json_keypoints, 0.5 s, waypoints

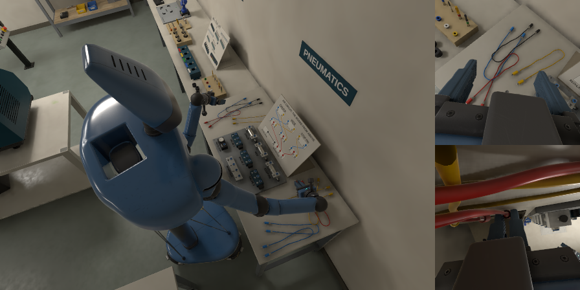R 589 -302 819, 26 78 -57, -95 31 0, 11. L 503 371 1058, 72 26 -64, 34 -94 0, 94. Base. Camera -39 -604 2134, 26 51 -82, 82 -57 -10
{"right": {"points": [558.6, -394.9, 887.7, 604.3, -306.4, 819.0, 574.6, -296.7, 818.9]}, "left": {"points": [416.6, 339.3, 1134.6, 522.7, 317.4, 1057.7, 483.6, 424.5, 1057.8]}, "base": [0.0, 0.0, 0.000]}

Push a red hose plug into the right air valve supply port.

{"right": {"points": [521.6, -350.8, 965.9, 572.6, -276.5, 885.9, 553.8, -273.0, 879.7]}, "left": {"points": [417.2, 339.2, 1134.6, 523.3, 317.4, 1057.7, 484.2, 424.4, 1057.8]}}
